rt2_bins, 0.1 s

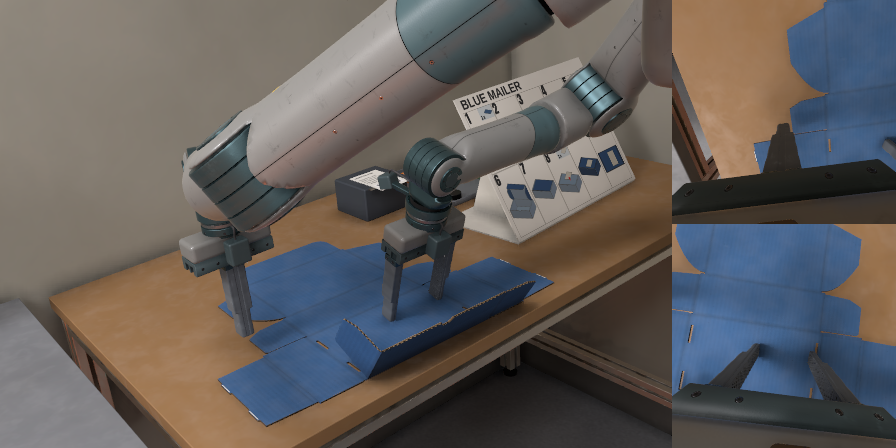R 514 -56 798, 26 -9 -96, -31 -95 0, 90. L 677 173 827, -2 -2 -100, -31 -95 2, 0. Base. Camera -94 857 1402, 59 -71 -38, -79 -60 -10

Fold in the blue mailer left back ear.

0 128 128 128 128 128 128 76 128 128 128 128 128 128 255 128 128 128
